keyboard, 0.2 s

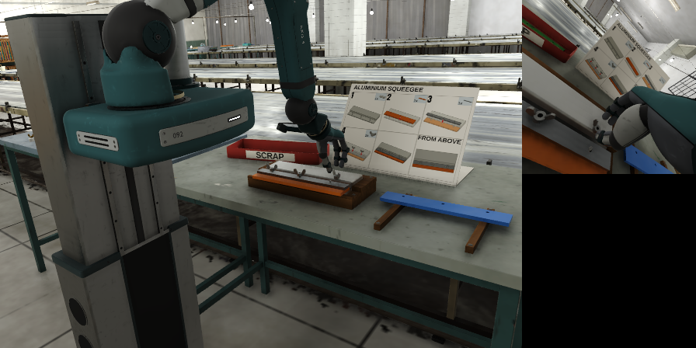R 180 361 1079, 12 98 12, 71 -17 68, 23, tips 15 28 124, 21 66 125, 4 66 125. Base. Camera 460, -2 33 94, 100 6 0

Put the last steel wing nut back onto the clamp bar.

> d4 f6 w5 x1
